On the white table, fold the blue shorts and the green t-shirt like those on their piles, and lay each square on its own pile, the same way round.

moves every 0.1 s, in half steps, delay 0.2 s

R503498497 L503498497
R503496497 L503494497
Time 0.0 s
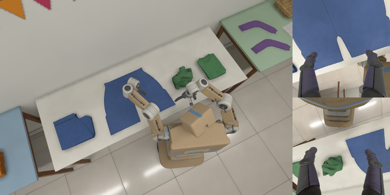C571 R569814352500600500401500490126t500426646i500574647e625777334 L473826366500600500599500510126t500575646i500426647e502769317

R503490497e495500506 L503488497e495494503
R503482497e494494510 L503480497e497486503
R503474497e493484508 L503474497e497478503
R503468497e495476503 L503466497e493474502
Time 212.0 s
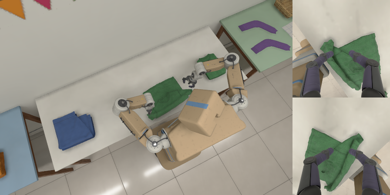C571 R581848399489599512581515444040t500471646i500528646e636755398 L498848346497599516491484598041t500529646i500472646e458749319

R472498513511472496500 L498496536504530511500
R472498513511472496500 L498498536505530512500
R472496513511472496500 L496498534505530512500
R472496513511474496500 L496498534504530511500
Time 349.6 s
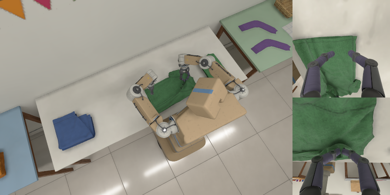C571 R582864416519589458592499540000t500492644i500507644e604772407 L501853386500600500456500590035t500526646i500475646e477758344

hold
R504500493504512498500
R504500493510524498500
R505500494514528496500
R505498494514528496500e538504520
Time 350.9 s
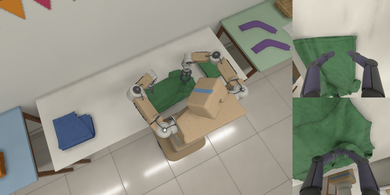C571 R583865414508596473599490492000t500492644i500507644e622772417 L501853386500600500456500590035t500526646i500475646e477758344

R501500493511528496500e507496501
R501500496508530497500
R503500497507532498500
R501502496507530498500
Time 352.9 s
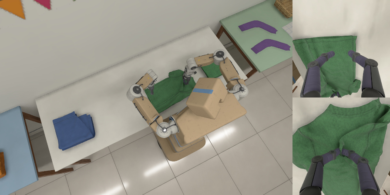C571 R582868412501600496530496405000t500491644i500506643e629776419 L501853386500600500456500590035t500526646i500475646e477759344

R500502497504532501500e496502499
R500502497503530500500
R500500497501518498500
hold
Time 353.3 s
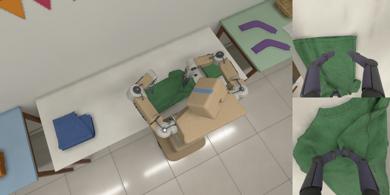C571 R581870412500600499506499400000t500491644i500506644e629777419 L501852386500600500456500590035t500526646i500475646e477758344

hold
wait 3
R500496500
hold
hold
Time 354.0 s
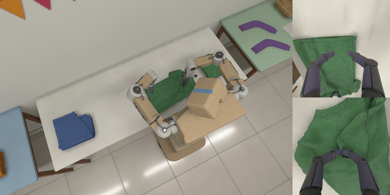C571 R581870412500600499501499400000t500492644i500506643e629777418 L501853386500600500456500590035t500526646i500475646e477758344

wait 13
Rt500518490i500474484
R502496501t500509495i500485492
Rt500491500i500506500
R502496501t500481502i500520503
R502498501t500479502i500524503
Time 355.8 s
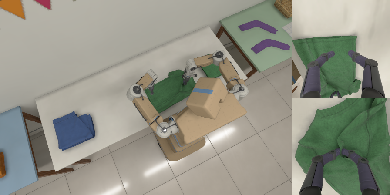C571 R581869413500600499501499400000t500491644i500506644e629777418 L501853386500600500456500590035t500526646i500475646e477758344

R502496501t500485502
R500496500t500494501i500509501
R500496500t500499500i500502500
R502496501t500501500
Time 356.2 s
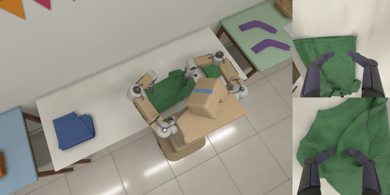C571 R581869414500600499501499400040t500471646i500528646e629777418 L501853386500600500456500590035t500526646i500475646e477758344

R500496503
R498492506502496501500e490488499
R494488510502492501500e493486499
R492484512502490501500
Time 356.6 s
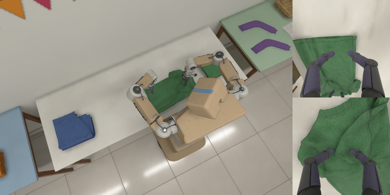C571 R581869414500600499501499400040t500471646i500528646e629777418 L501853386500600500456500590035t500526646i500475646e477758344

R494484513500488500500
R494484513501488498500
R494484513503488500500 L500498500
R491478516502484501500t500505499i500492499 L498500506
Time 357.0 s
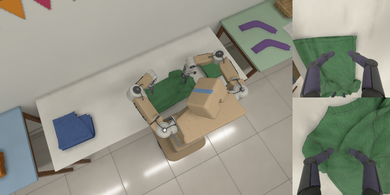C571 R579866418500600499510500400040t500471646i500528646e627774418 L501853386500600500456500590035t500526646i500475646e477759344

R489472522500482500500t500502500i500498500e484472494 L494502513
R487470526500480500500t500507499i500490498e478464494 L491504516
R488468529500480500500t500499501i500502501e480468493 L490504518
R490468526500480500500 L491502519
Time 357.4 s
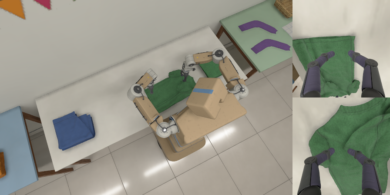C571 R577862422500600500522500402033t500474645i500525646e625770418 L500853389500600500456500590035t500526646i500475646e478759345

R487466526502478501500i500504501 L491502519
R489470525500478500500 L493504517
R489472525500482500500 L492502515501500498500
R494480516500488500500 L495500509
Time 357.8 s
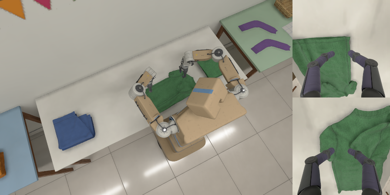C571 R574856428500600500537500407035t500474646i500526647e622763416 L498855393500600499456500590035t500526646i500475646e481760347

hold
hold
L503496497
hold
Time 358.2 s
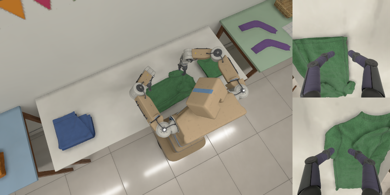C571 R572853431500600500544500410035t500474646i500526647e620761415 L497855395501600500457500590035t500526646i500475646e482761348

hold
R489520522 L500518503
R476542548500502500500 L498536509
R471552560 L492544512502500501500
R474550557e413574445 L495544512
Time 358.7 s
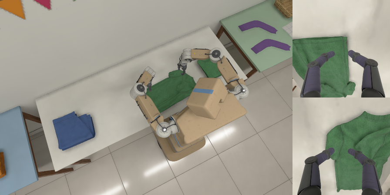C571 R571856435500600499543499410035t500474646i500526647e618763414 L497858396500600500456500590035t500526646i500475646e482762349

R481540534 L497538503
R491532511504498501500 L501532498
R501532498 L503528497
R505532497 L503528497
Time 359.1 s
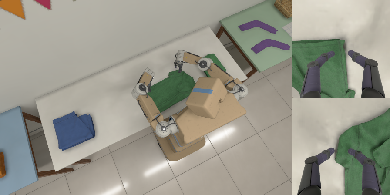C571 R566866445500600499543499410035t500474646i500526647e602776405 L495867398500600500457500590035t500526646i500475646e485769351

R504520495 L501516498
hold
hold
hold
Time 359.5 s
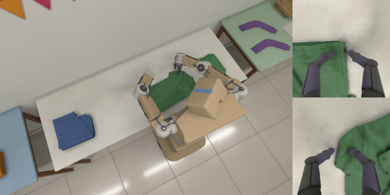C571 R565872445500600500543500410035t500474646i500526647e600782402 L495873398500600500457500590035t500526646i500475646e486774351

hold
hold
R508496494
R509496492
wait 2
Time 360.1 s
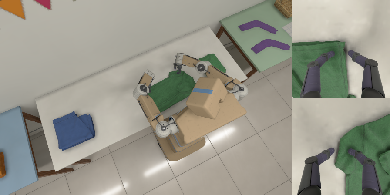C571 R566872445500600500543500410035t500474646i500526647e600782403 L495872398500600500457500590035t500526646i500475646e486773351

hold
L503498497
R505500494 L503500497
R505502494 L503502497
R505502494 L501502496
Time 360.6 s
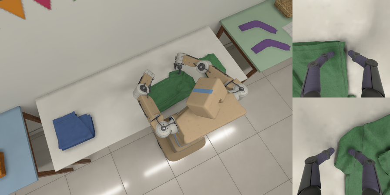C571 R566872445500600500543500410035t500474646i500526647e601782403 L496873398500600500457500590035t500526646i500475646e486773351

R504502495 L500502497
R504502495 L501502498
L503504497
Ri500501501 L503504497i500499500
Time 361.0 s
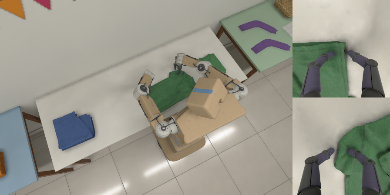C571 R566873445500600500543500410035t500474646i500526646e601783403 L495874398500600500457500590035t500526646i500475646e486774351

hold
R505502497
hold
Ri500502501 Li500498502
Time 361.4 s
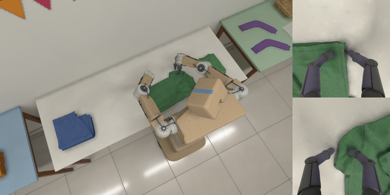C571 R566873445500600500543500410035t500474646i500525646e600783402 L495874398500600500457500590035t500526646i500475646e487775352

hold
L501504498
L501504498
R504502495 L503502497i500498502
Ri500503502
hold
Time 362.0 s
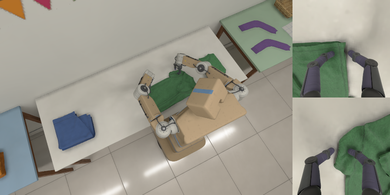C571 R566873445500600500543500410035t500473646i500525646e600783402 L495874398500600500457500590035t500526646i500475646e487775352

Li500497502
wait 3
Rt500503499i500498500 Lt500498500i500502500
Rt500510497i500487496 Lt500491497i500513496
Rt500503499i500496499 L503502497t500498499i500503499
Rt500511497i500484495 Lt500490497i500516496
R505500497t500499501i500501502 Lt500501501i500499501
Rt500504500i500495500 L501500498t500495499i500507498
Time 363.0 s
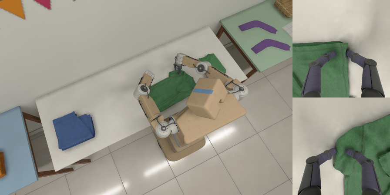C571 R566874445500600500543500410021t500480644i500518644e600783402 L495874398500600500457500590023t500521645i500482645e487775352

Rt500505499i500494499 L501500498t500492498i500511497
R505502494t500505499i500496500 L503502497t500493498i500507498
Rt500502500i500499501 Lt500498500i500502500
Ri500502502 Lt500501502i500497503
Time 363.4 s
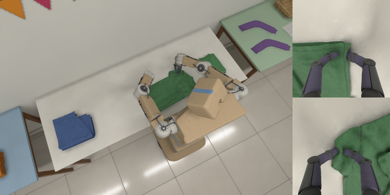C571 R566874445500600500543500410013t500483644i500513644e601783402 L495875398500600500457500590012t500517644i500488643e487775352

R505500497t500498501i500504502 L500500497t500502502i500495503
Ri500504503 L501502498t500503502i500495503
R504502495t500499501i500505503 Lt500503502
Rt500499501
